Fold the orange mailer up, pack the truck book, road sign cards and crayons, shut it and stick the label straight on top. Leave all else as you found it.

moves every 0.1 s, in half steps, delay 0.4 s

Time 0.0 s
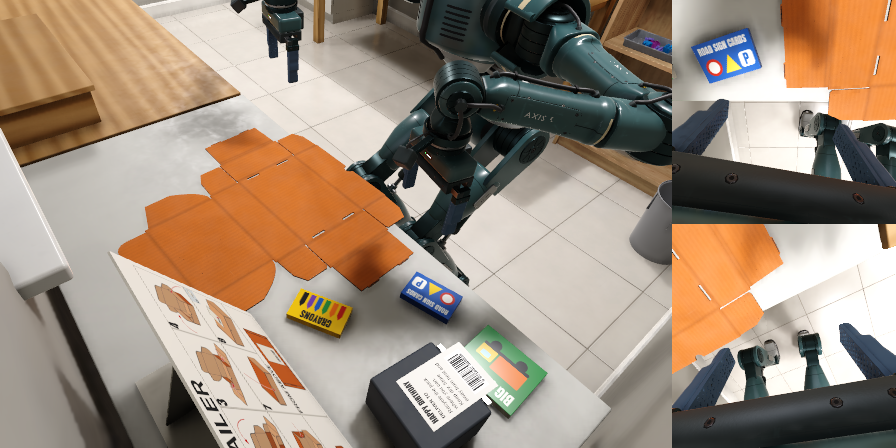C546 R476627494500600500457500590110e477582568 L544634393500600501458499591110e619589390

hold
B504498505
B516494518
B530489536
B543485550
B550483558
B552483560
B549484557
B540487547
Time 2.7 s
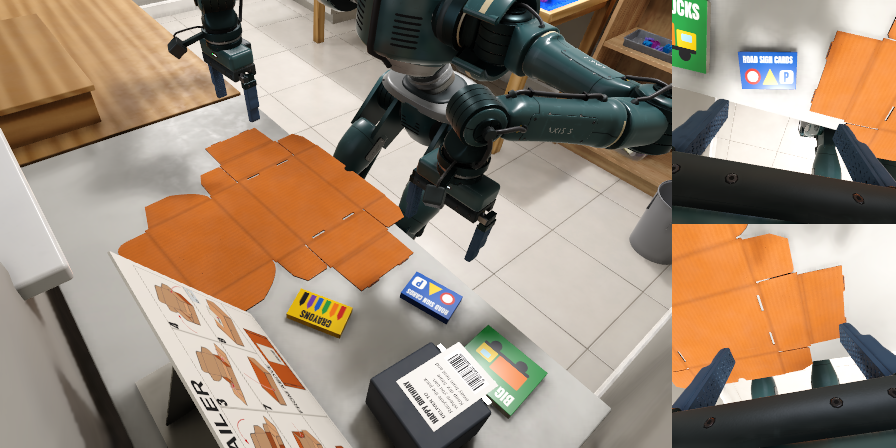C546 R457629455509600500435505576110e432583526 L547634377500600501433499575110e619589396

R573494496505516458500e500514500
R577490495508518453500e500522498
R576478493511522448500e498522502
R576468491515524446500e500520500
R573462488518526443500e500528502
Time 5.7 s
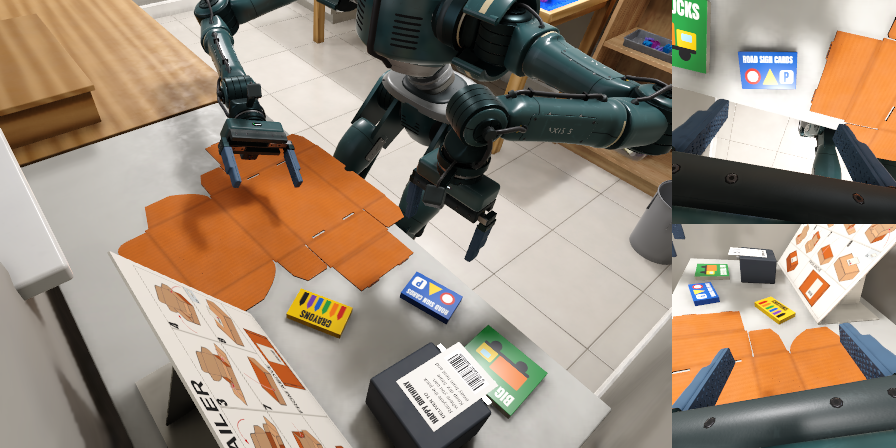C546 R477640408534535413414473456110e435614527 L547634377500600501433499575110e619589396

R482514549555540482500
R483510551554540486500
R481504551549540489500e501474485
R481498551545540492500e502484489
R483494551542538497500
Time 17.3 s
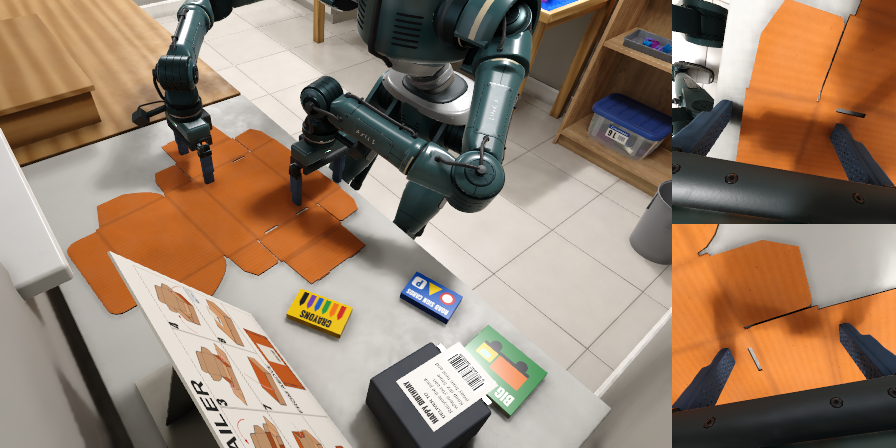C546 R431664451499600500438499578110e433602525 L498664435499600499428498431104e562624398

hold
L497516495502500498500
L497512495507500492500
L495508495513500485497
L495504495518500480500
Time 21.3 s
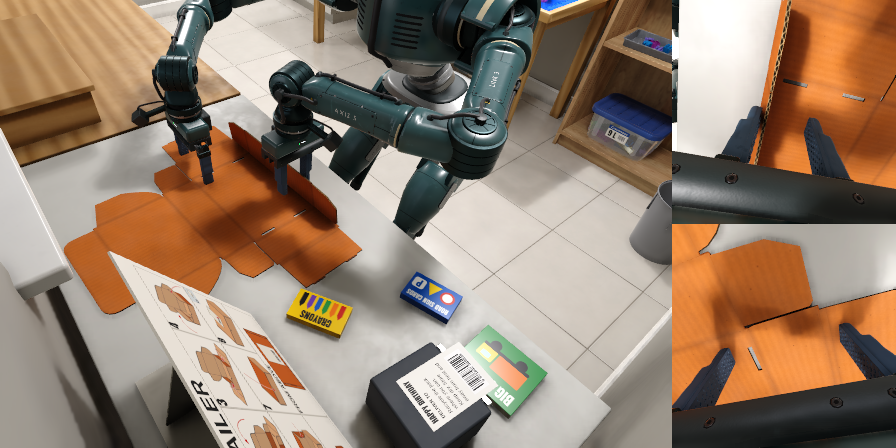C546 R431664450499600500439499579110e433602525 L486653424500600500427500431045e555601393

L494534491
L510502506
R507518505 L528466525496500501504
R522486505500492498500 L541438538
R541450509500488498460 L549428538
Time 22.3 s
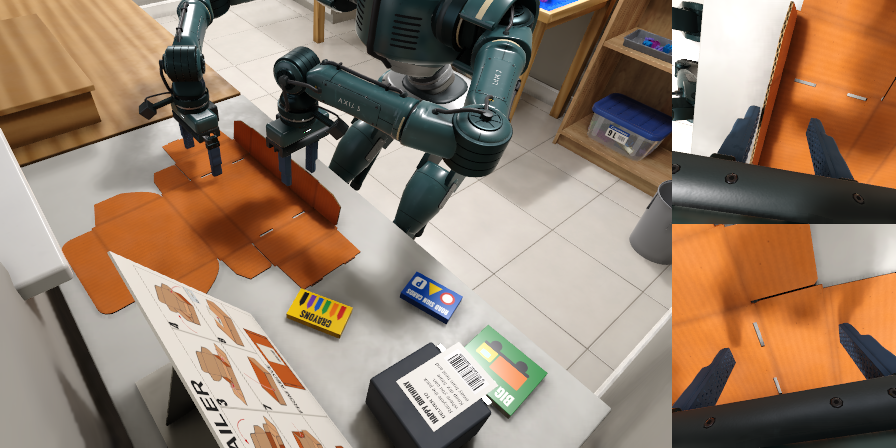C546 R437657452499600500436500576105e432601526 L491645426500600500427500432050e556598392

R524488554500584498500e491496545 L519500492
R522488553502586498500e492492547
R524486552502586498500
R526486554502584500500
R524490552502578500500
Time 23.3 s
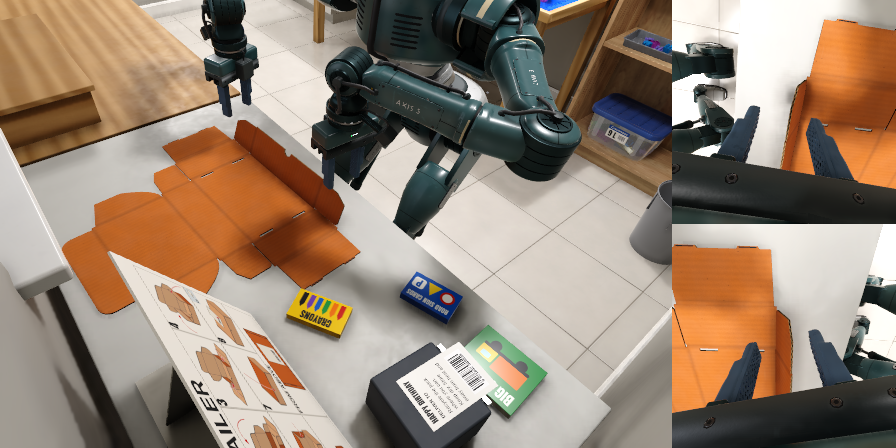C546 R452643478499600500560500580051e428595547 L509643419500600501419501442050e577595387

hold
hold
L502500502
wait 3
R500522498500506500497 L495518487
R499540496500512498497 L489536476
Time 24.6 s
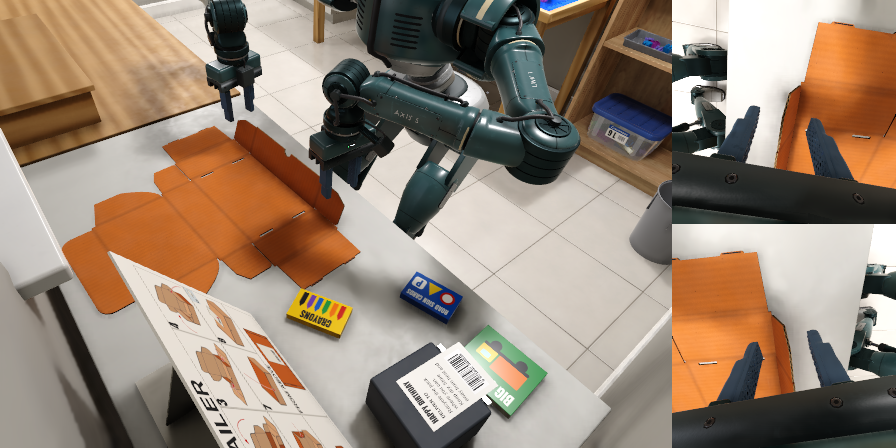C546 R452649477500600500566500575048e428597549 L508648416500600501419501441050e578597387

R500500500500500500460 L500500500500500500460
R500500500500500500460 L500500500500500500460
R500500500500500500460 L500500500500500500460
R500500500500500500466 L500500500500500500463
hold
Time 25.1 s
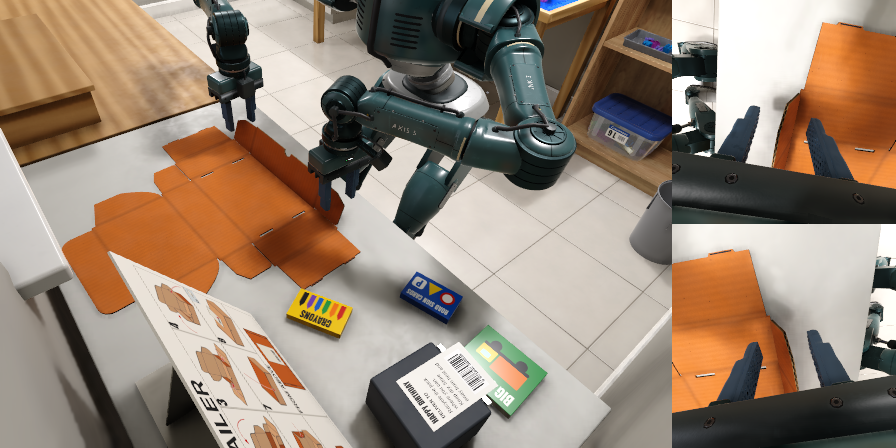C546 R453653477500600500570500572048e429600548 L508653416501600500421501439050e578600388

hold
hold
hold
hold
hold
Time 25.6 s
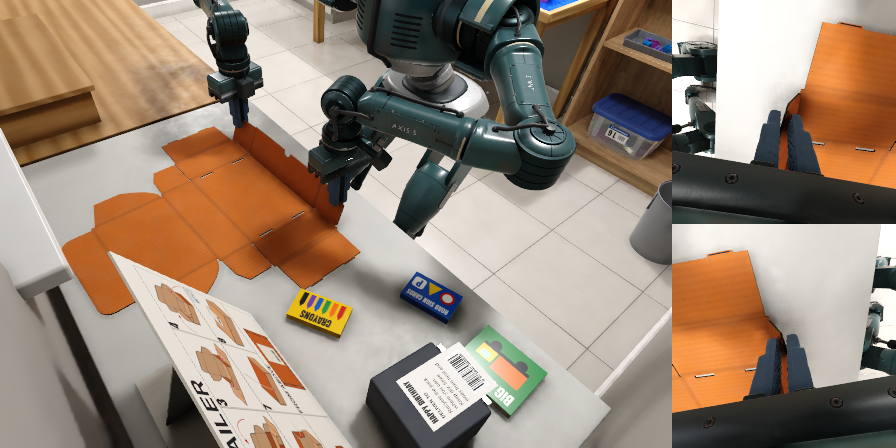C546 R453653477500600500570500571007e429600548 L508653416500600500421500439007e578600388

R492504493502484500500 L491504496502516500500
R484502485502466500500 L481500490502534500500
R481502480500448500500e499488486 L473500490500552500500
R482502475500432500500 L468500493500566500500e470492503
R488500472500422500500 L465500499500576500500e466492503
R493500469498418500500 L464500504500582500500e464492504
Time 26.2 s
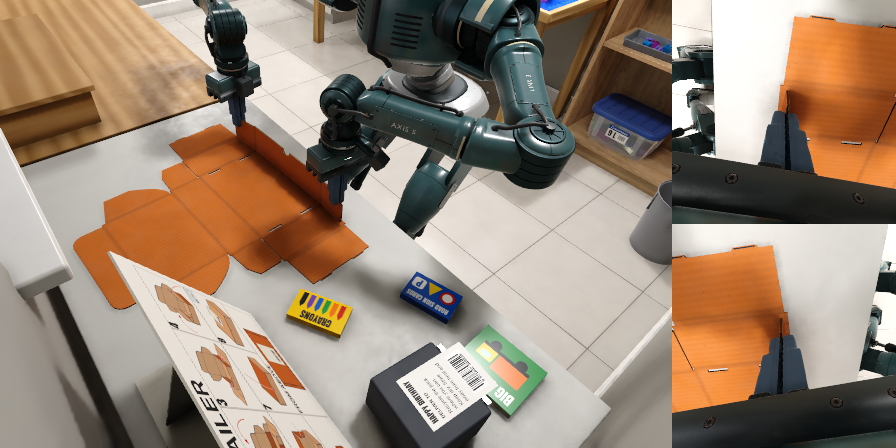C546 R451653476500600500564500577002e429599547 L507653415500600500416500446002e578600388

R501500467498416500500 L463500510500582500500
R505500466498416500500 L462500514500582500500
R512500469498418500500 L464500520500582500500
R516500470498418500500 L467502526500582500500
R523500473498416500500 L470502531500582500500
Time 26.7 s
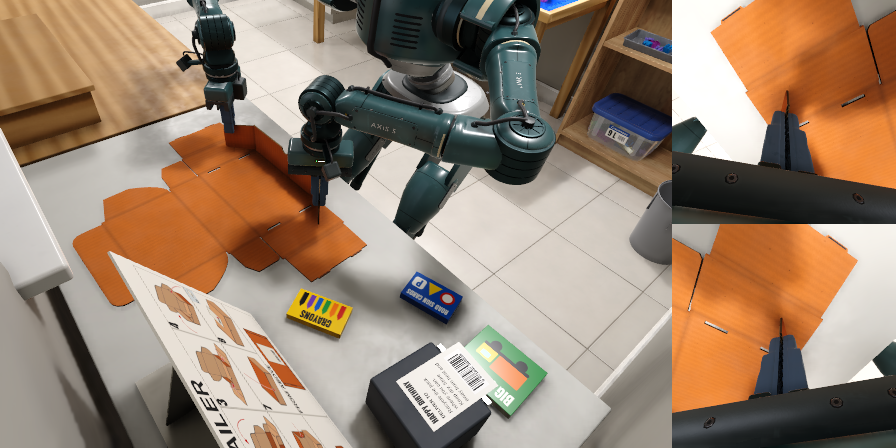C546 R448653469500600500502500600002e429597542 L498653414500600500400500510002e570598388

R525500476498418500500e506496472 L475500534500582500500
R530502479498418500500e506492472 L480500537500582500500
R535502480498418500500e507496474 L483502536500582500500
R536502486498420498500e507498476 L490502537500580498500
R535502492498422498500 L494502536500576498500
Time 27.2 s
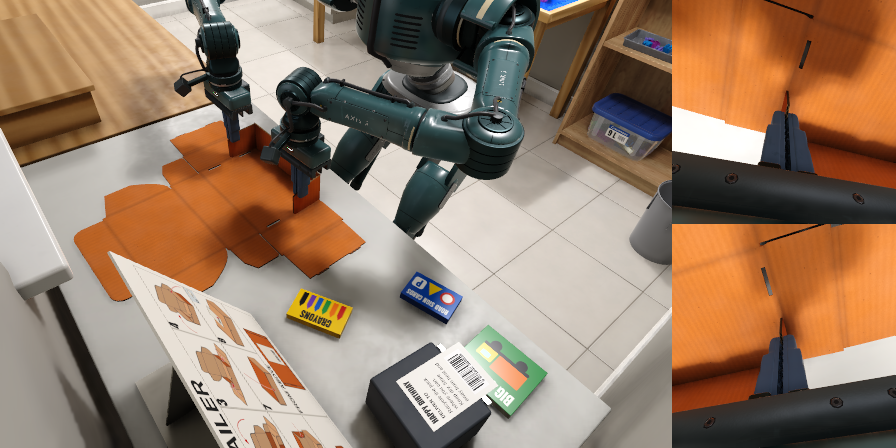C546 R452653461500600501430500571002e430598533 L489652420500600500436500577002e560598391

R534502497498428498500 L499502535500572498500
R531502499498436500500 L503502530500564500500e487492505
R525502503498448498500 L506500525500552500500
R515502503498466498500 L503500516500534498500
R493502497500516498500 L497502495500484498500
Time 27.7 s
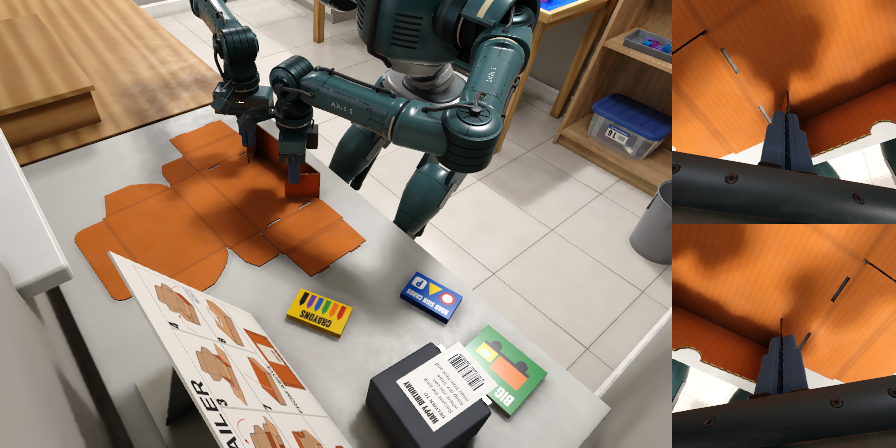C546 R461653457500600501400500503002e432596526 L486652430500600500506500600002e553598393

R470502494500564498500 L494502471500434500500
R459502499500592498500 L497502458500408500500
R454500506498602500500e491500526 L504500454500398500500
R458500515498600500500e490498531 L511500457500400500500e526498490
R465500518498592500528e491498533 L516500462500408500528
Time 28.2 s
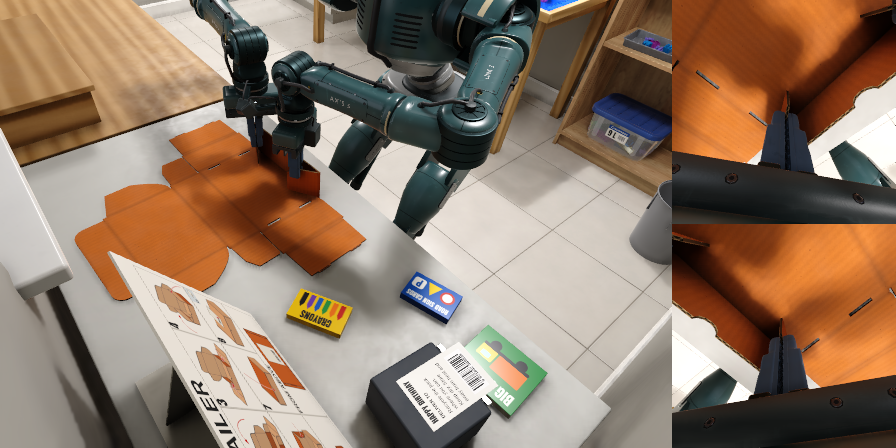C546 R463653457500600501401500486002e432596525 L487652433500600500525500597002e551597394

R475500518500572500500 L516500472500430500500
R481494514500548500540 L512494481500452498540
R484462501500518500540 L500462484498480498540
R479436490500498500540 L487436480500504500540
R459454474500492500540 L471454463502510502540
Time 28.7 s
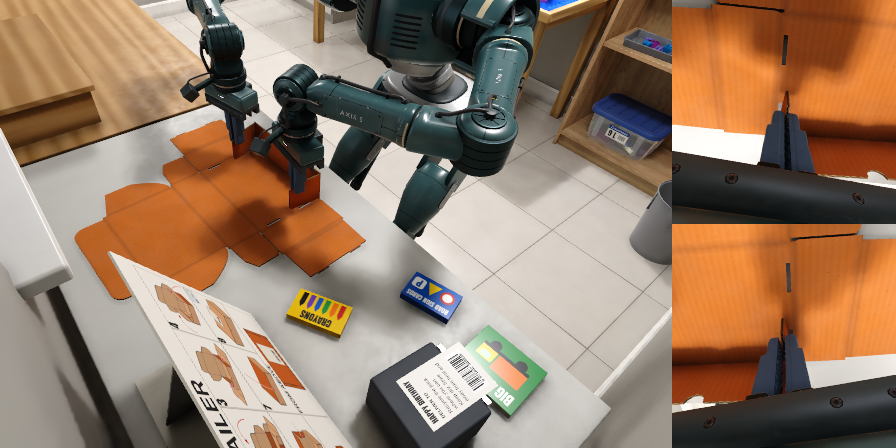C546 R452653460500600500426500568010e430597531 L489653422500600501440499580007e558598391

R438490462498494498540 L459488444502506502540
R431516456498496498540 L452516433500502500540
R429526456498498498540 L452528433500502502540
R427530457498500498534 L452532433502502502537e468504513
R432528460 L456530438
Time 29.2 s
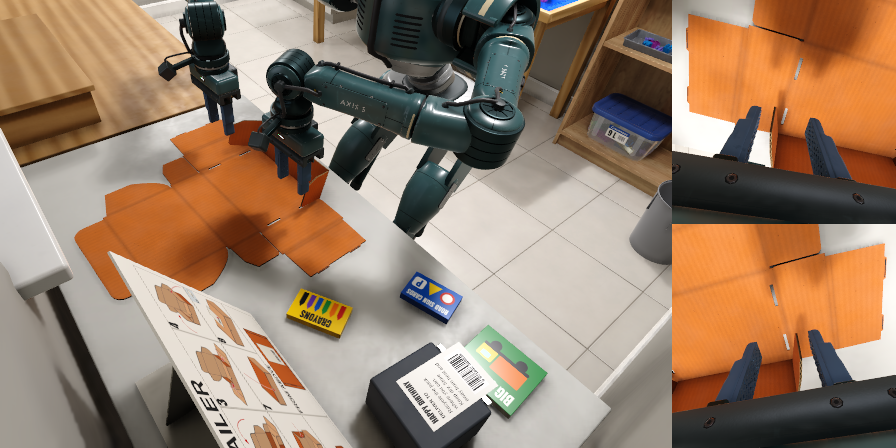C546 R444643458500600500434500575055e430593532 L485643414500600501432499574052e558594391

R458518476 L471518461
L491508486498500502500
R500500498
L500500500
R500506500 L498506500
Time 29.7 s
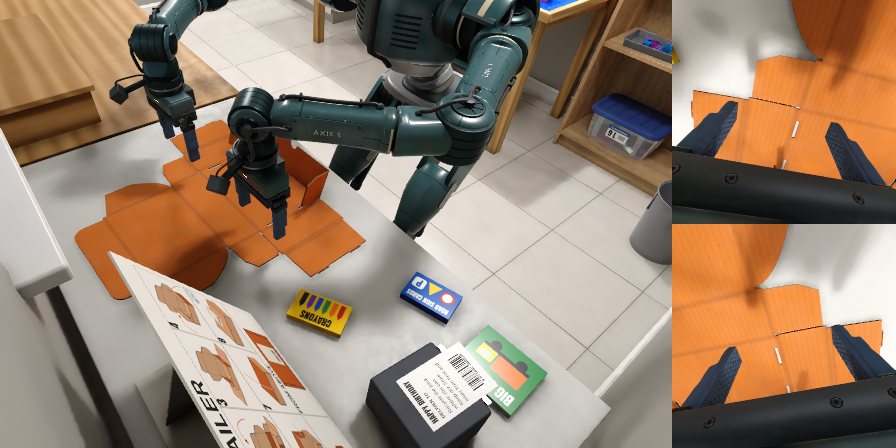C546 R426650447503600499433503575100e433595523 L473650397499600503433497574097e550595394

R498526502498500500500 L498526500
R497546505e498514511 L496546501
R497556507500502500500 L494556501500502500500
R499554506 L494554501
R501548504 L497546503500502500500
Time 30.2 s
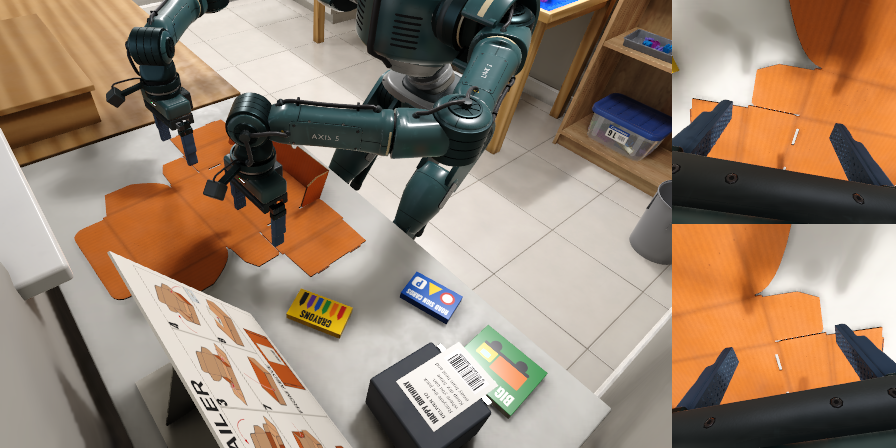C546 R425651447502600498433503574102e433596522 L472651396498600502433497574102e549596395

R500536500 L498536500
R500520500 L500520500
hold
hold
hold
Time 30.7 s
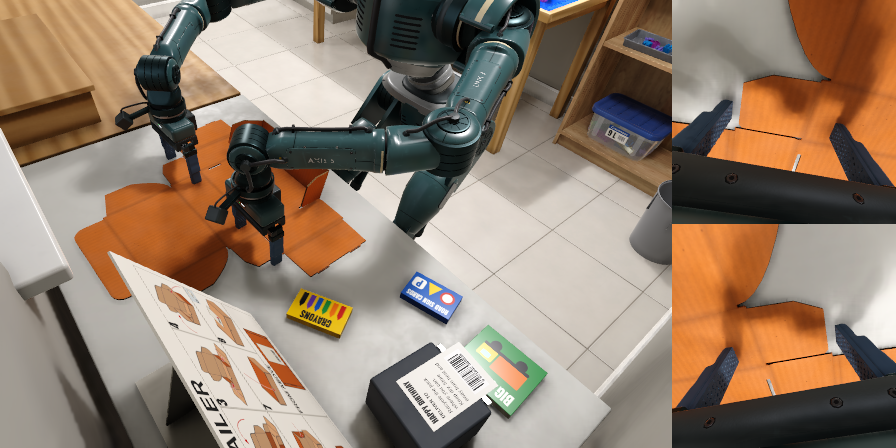C546 R425665448502600498434503575102e434601523 L471664396498600502434497575102e547603396

R500514500497500497475 L500516500502500500475
hold
hold
hold
hold
hold
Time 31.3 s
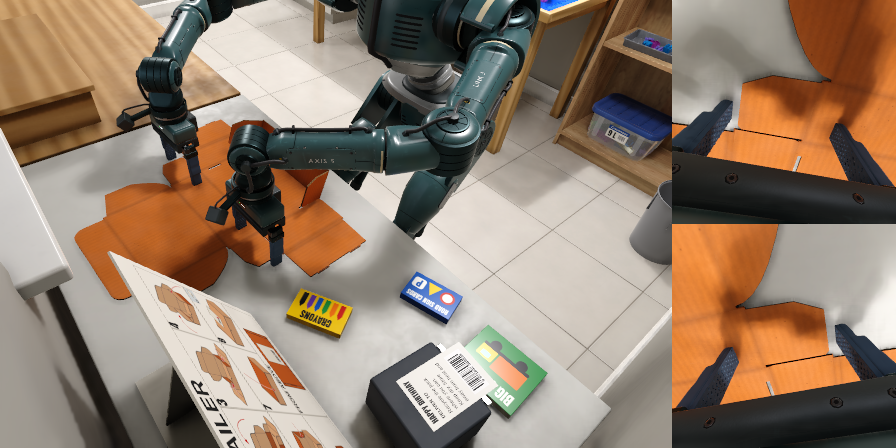C546 R425665448501600498434502575099e434602523 L471664396498600502434497575101e547603397

L497514505497500497500
L497510505490500490500
L497506505484500485496
L497504505482500482500
L495502507477500478500
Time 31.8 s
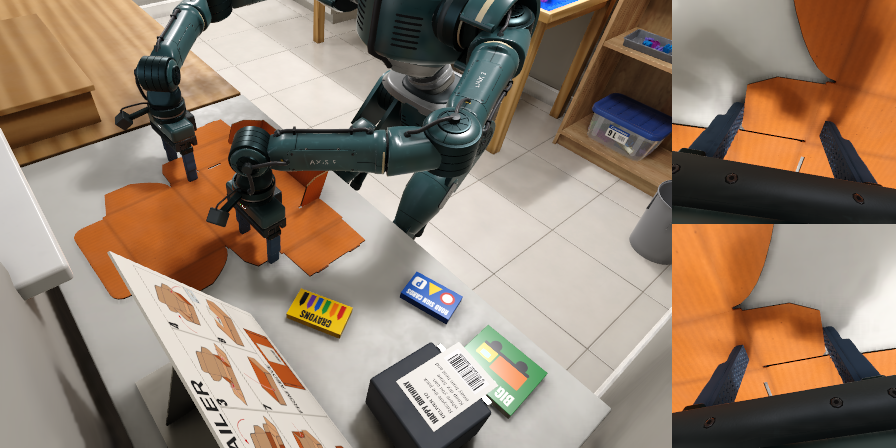C546 R424665449501600498434502575079e434602523 L471664396498600502434497575080e548603396

L494500510474500475500e444482535
L492500510471500472490e440484544
L490500512469500472500e435492551
L488500519472502473500e436498555
L486502519474502473500
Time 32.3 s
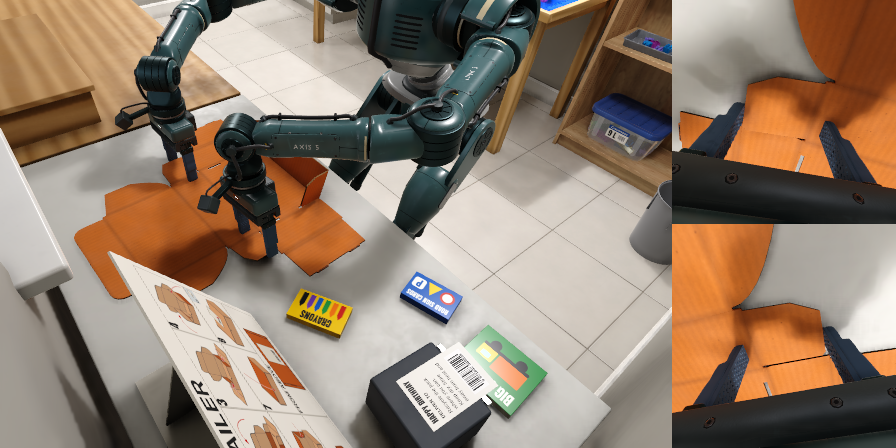C546 R424665449501600498434502575079e434602523 L471662396511599487435517574079e540600400

L488506519482502482500
L489512517494502493500
hold
hold
L499502506510502506526
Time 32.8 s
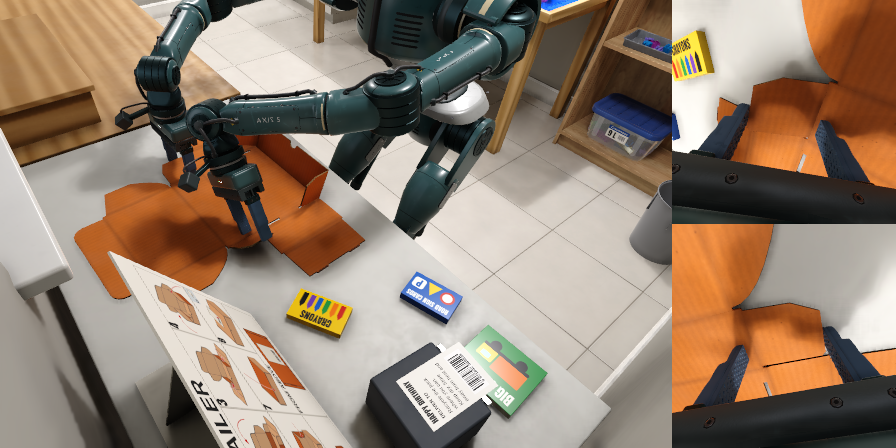C546 R424665449501600498434502575079e434602523 L471658396536584459444554563070e524597413

L506492499517502513500
L507504494532500526500
L506520489543500538500
L506532489551500544500
L506530490551500544500e595526440
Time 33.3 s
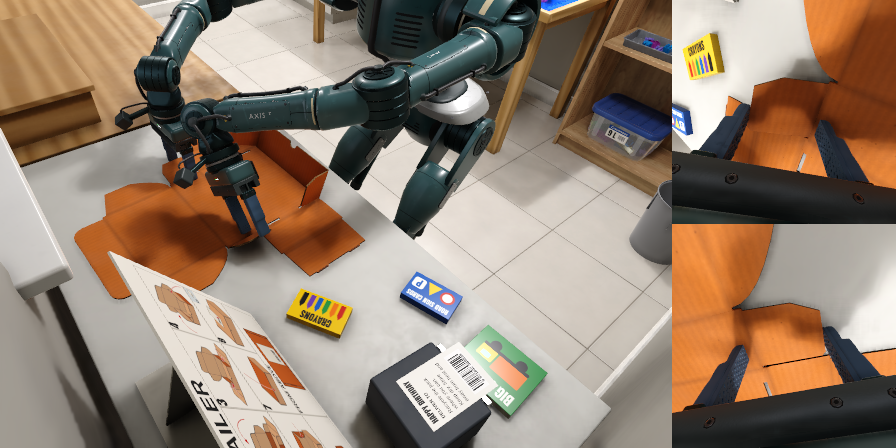C546 R424665449501600498434502575079e434602523 L470657397538582456446558561072e523597415

L502514498551500544500e590526454
L493496506548500543496e575526467
L488490509528498527500
L486490511508498507488
L485480516497500497500
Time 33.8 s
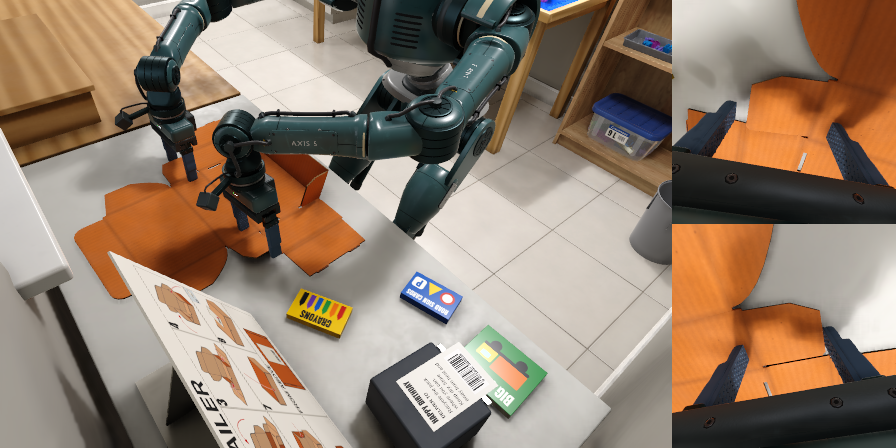C546 R424665449501600498434502575079e434602523 L472662395507599492435510575095e543600398

L482470518494502493486
L477468526492502492500
L474476530490500492484
L473484528490500492500
L472490529492500490484
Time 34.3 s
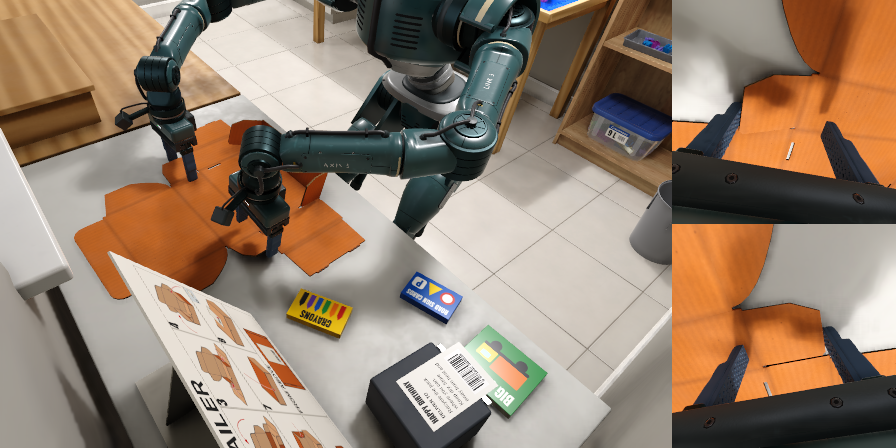C546 R424665449501600498434502575079e434602523 L470658397488598513435482574083e552602394

L472500529490500490500
L472510531490500492500
L472520531495500495500
L472530529
L475544524
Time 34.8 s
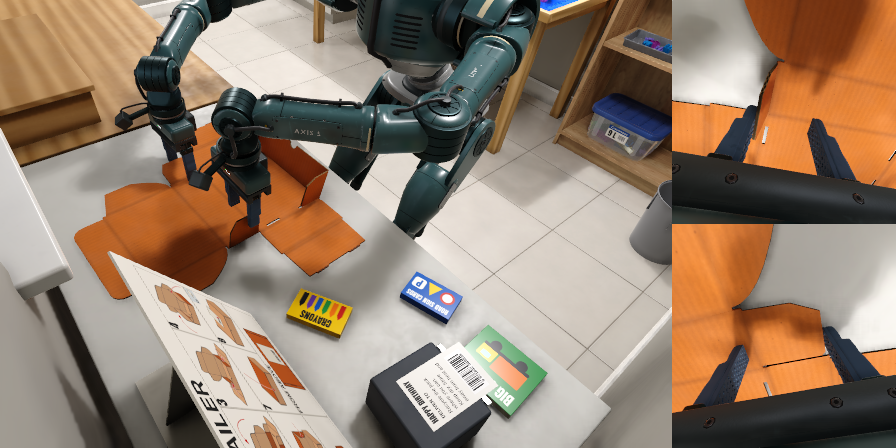C546 R424665449501600498434502575079e434602523 L464652405496600505434494575049e541597399

L482550520
L488540511
L498516500
L515470482e516476480
L533438466500500500540
